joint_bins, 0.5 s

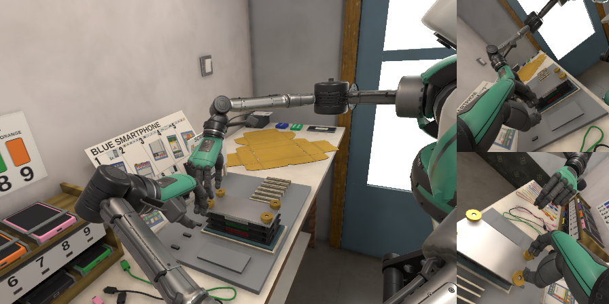R joints 92 16 -83 61 112 -68 -52, 566 44 130, 1 1 -100, -3 100 0, 35, tips 15 21 124, 24 71 125, 6 72 125, -10 40 66, -21 39 60. L joints 54 47 -28 84 111 -90 -64, 505 201 166, 0 -35 -94, 1 94 -35, 17, tips 15 -31 125, 23 -63 125, 6 -63 125, -10 -41 66, -21 -39 59. Torso joints 259. Base. Camera 198 558 494, 47 -79 -38, -87 -48 -9

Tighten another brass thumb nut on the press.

128 101 140 69 140 69 39 95 128 128 128 128 128 128 128 128 128 128 128 128 128 128 128 128 128 128 128 128 128 128 45 128 128 128 128 128 128 128 128 128 128 128 128 128 128 128 128 128 128 128
